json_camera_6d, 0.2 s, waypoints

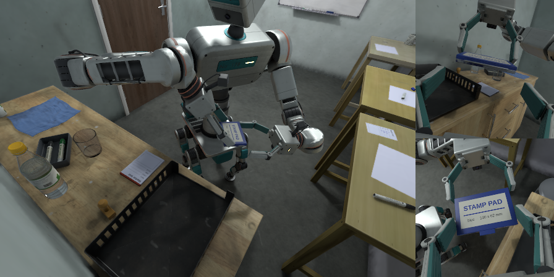R 61 -29 614, 56 55 62, 10 70 -71, 108. L 129 0 655, -98 -3 -20, -12 -70 71, 134. Camera 632, 6 -72 -69
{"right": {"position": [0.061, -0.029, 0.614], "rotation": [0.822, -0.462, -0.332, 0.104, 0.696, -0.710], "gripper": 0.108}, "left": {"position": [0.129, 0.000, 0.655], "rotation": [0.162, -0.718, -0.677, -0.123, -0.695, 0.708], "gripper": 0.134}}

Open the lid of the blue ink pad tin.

{"right": {"position": [0.071, -0.030, 0.615], "rotation": [0.815, -0.480, -0.325, 0.128, 0.695, -0.707], "gripper": 0.097}, "left": {"position": [0.086, -0.001, 0.643], "rotation": [0.160, -0.719, -0.677, -0.129, -0.695, 0.708], "gripper": 0.134}}
